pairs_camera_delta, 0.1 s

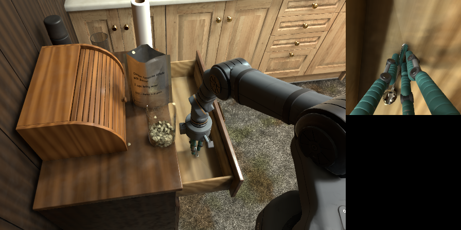R 95 147 1056, -1 63 78, -37 72 -59, 19. Base. Camera 1587, 0 -62 -78

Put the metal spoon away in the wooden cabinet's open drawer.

position x=-1 y=+6 z=+8 rotation rx=+0.4 ry=+0.0 rz=+0.0 grip=-19 | base forward=+0 left=+0 turn_left=+0.0
